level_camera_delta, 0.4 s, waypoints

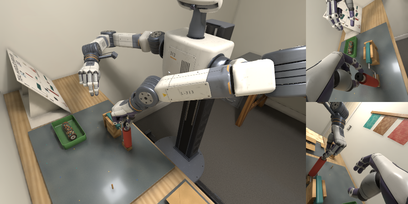R -224 418 585, 10 82 -56, 14 -57 -81, 46, tips 15 16 125, 24 77 126, 7 77 126, -10 40 66, -22 39 59. L -83 474 464, 0 100 0, 90 0 -43, 1, tips 1 -36 124, 27 -59 126, 7 -45 69, -10 -42 62, -21 -40 56. Base. Camera 647, 2 62 79, 100 -4 0

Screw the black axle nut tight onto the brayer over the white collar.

R500500500500500500501t500500500i500500500r500500500l500500499 L500500500500500500511t507508500i494492500m500500499r500500500l500500500 B500500500
